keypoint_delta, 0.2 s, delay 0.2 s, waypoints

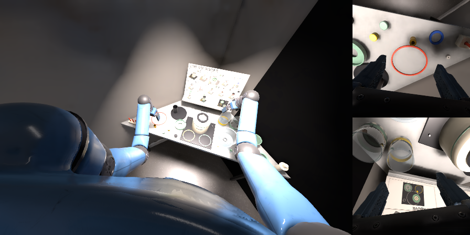R 393 684 524, -7 94 33, -98 -1 -19, 94. L -185 760 510, 4 99 12, -94 0 33, 94. Base. Camera 1715, 0 83 55, 100 0 0

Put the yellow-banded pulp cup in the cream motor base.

R532498513499499502499499500 L498500499501499501501499501 B500501500
